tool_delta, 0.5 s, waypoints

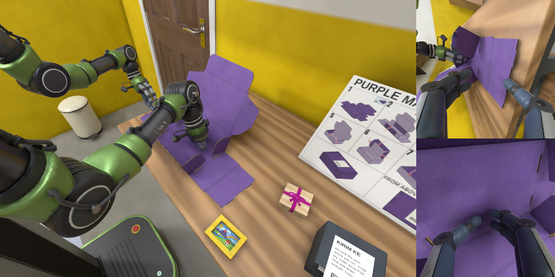R -61 526 506, -9 90 43, -54 -40 74, 13, tips 0 -16 145, 12 14 147, -12 14 147. L -265 499 717, 57 45 -69, -28 89 35, 56, tips 0 41 146, 12 -33 147, -12 -33 146. Base. Camera 1371, -2 71 70, 100 3 0

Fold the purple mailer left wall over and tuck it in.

R504493511499501500525t500474505i500499499m500500499 L500474502509500500487t500486498i500500500m500500500 B500500500
